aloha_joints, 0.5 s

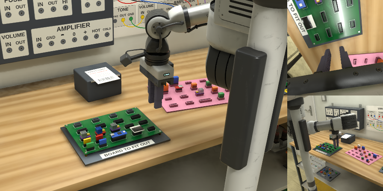R joints 84 100 -100 134 -90 76 -25, 569 -110 75, 1 0 -100, 96 -29 1, 24. Torso joints 610. Base. Camera -144 605 628, 64 -61 -47, -68 -73 2
[1.468, 1.745, -1.748, 2.336, -1.570, 1.318, -0.428, 0.22, 0.610, 0.000, 0.000, 0.000]

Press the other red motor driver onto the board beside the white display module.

[1.733, 1.765, -1.761, 2.224, -1.533, 1.299, -0.761, 0.22, 0.610, 0.000, 0.000, 0.000]
